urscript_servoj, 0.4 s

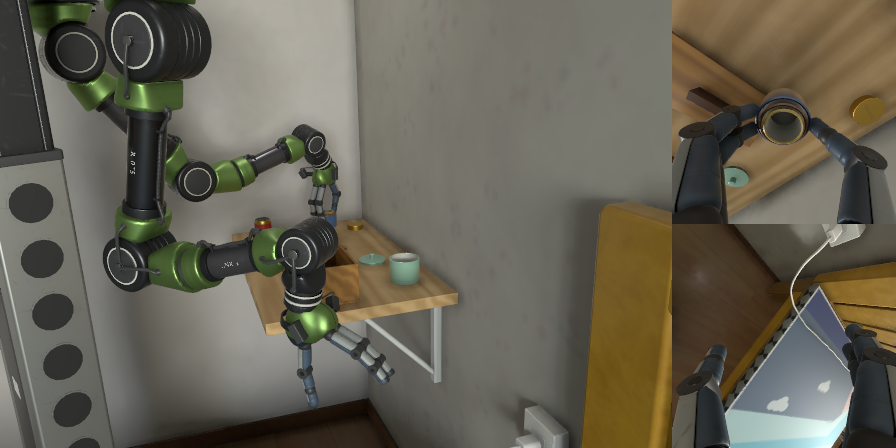R joints 66 -22 127 0 -115 0, 202 -484 22, 22 -46 -86, 36 -78 50, 126, tips 0 -75 146, 12 74 147, -12 74 147. L joints -7 31 75 -16 -69 -156, 708 169 88, 0 0 -100, 96 28 0, 53, tips 0 35 145, 12 -35 147, -12 -34 147. Torso joints 576. Base. Camera -308 -1093 515, 61 74 -27, 76 -65 -5
servoj([1.1465, -0.3762, 2.2186, 0.0050, -2.0108, -0.0076]) # right
rq_move(0) # right
set_thumb([0.000, -0.075, 0.146]) # right
set_index([0.012, 0.074, 0.147]) # right
set_middle([-0.012, 0.074, 0.147]) # right
servoj([-0.1271, 0.5333, 1.3167, -0.2808, -1.2050, -2.7171]) # left
rq_move(148) # left
set_thumb([0.000, 0.035, 0.145]) # left
set_index([0.012, -0.035, 0.147]) # left
set_middle([-0.012, -0.034, 0.147]) # left
set_torso([0.576])
set_base([0.000, 0.000, 0.0000])

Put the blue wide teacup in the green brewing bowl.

servoj([-0.3174, 0.5432, 1.3335, -0.3486, -1.2654, -2.6183]) # left
rq_move(178) # left
set_thumb([0.000, 0.026, 0.144]) # left
set_index([0.012, -0.028, 0.145]) # left
set_middle([-0.012, -0.027, 0.146]) # left
set_base([0.000, 0.000, 0.0001])
